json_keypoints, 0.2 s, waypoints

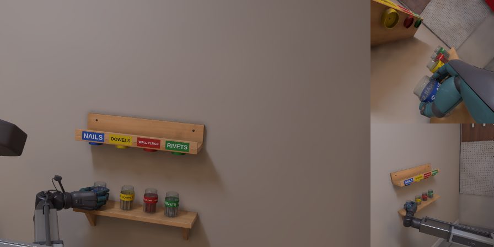R 779 179 961, 98 -20 0, -20 -98 -1, 52, tips 16 11 122, 21 77 123, 4 79 122, -12 77 120, -28 77 107. Base. Camera -980 -524 1588, 96 20 -17, 22 -97 7
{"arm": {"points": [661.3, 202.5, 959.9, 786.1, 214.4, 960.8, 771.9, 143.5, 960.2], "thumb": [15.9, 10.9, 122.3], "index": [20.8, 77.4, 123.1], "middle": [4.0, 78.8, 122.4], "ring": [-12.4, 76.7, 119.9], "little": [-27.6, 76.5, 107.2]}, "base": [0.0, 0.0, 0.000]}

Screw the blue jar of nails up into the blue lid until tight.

{"arm": {"points": [661.5, 202.4, 960.3, 784.6, 206.3, 960.8, 773.7, 151.6, 960.3], "thumb": [16.2, 27.8, 119.7], "index": [20.8, 66.0, 121.6], "middle": [4.1, 73.6, 121.8], "ring": [-12.4, 72.0, 118.9], "little": [-27.6, 77.2, 107.3]}, "base": [0.3, 0.5, 0.000]}
